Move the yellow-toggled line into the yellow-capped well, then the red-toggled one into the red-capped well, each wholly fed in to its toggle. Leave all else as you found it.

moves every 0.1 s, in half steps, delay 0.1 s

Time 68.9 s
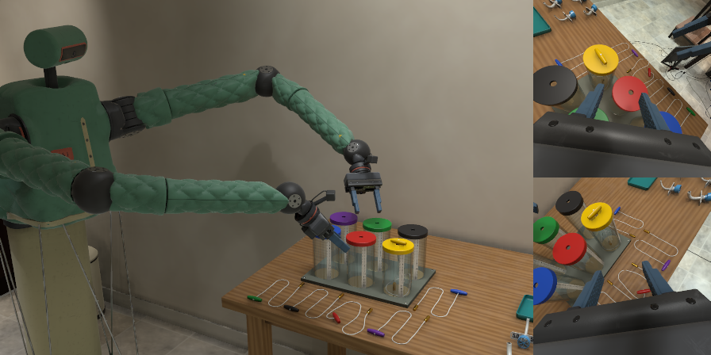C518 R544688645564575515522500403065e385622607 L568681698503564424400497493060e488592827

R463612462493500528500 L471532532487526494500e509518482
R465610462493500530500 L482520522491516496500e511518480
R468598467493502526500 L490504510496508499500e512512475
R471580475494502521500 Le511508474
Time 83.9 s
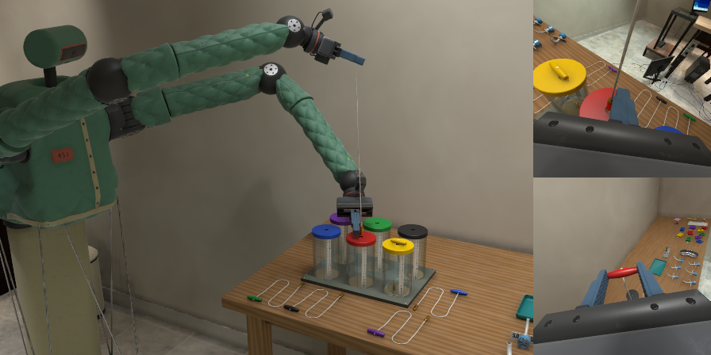C518 R562559687591540510511500401049e393558639 L559688681494544410400500507000e493585806

hold
R494498499 L496498501
R494502499 L498500500e510512464
R494504499 L498502500e509510462
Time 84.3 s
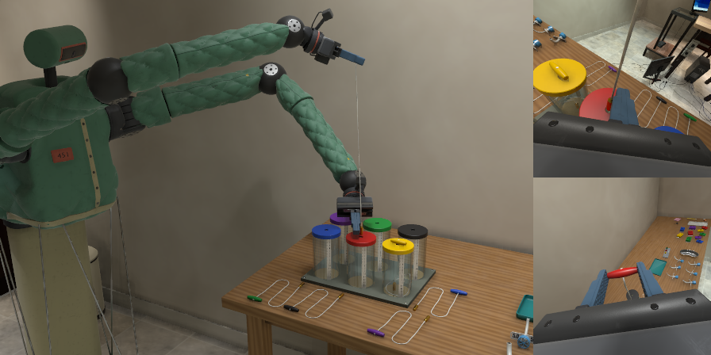C518 R562560687591540510511500401049e393559639 L559689681494544410400500507000e493585805

R494504499 L498502498e509512462
R494506499 L496504499e508514466
R494510501 L496500501e508514468
R498516500 L495492507e506508477
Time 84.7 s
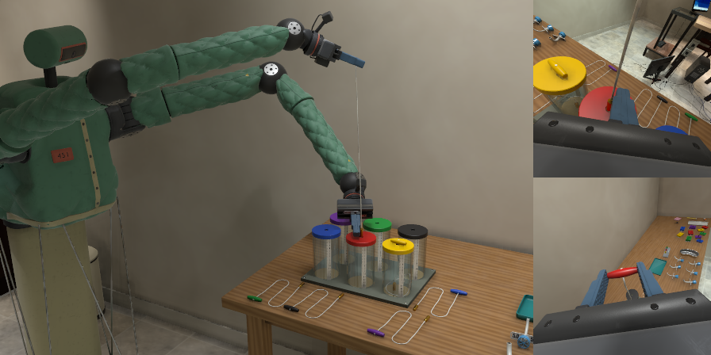C518 R563562686591541510511500401049e393559638 L559690681494544410400500507000e494584803

R502522502 L493482516
R509528502 L495468527
R511532502 L501458538
R506540501500500502500 L506452544
